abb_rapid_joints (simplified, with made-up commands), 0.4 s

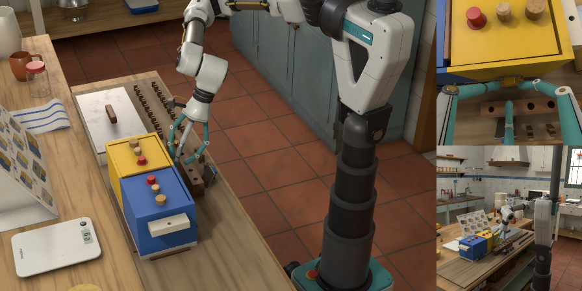R joints 68 66 -82 124 -126 74 16, 474 -244 110, 40 -3 -92, -64 -72 -25, 37, tips 0 -26 199, 21 13 200, -21 12 199. Torso joints 423. Base. Camera 1084 1137 1212, -39 -72 -57, -87 48 -2
MoveAbsJ [67.6,66.3,-81.7,123.8,-126.5,74.4,15.7], v10, fine, tool0;
g_MoveTo 37.4;
Set_thumb [0.0,-25.7,199.3];
Set_index [21.4,12.6,199.5];
Set_middle [-21.4,12.3,199.4];
Set_torso [423.3];
Set_base [0.0,0.0,0.0];

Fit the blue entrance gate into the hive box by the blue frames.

MoveAbsJ [66.8,66.8,-83.6,134.4,-131.4,80.1,22.3], v150, fine, tool0;
g_MoveTo 37.6;
Set_thumb [0.0,-25.9,199.3];
Set_index [21.6,12.6,199.5];
Set_middle [-21.3,12.1,198.9];
Set_base [0.0,0.1,0.0];
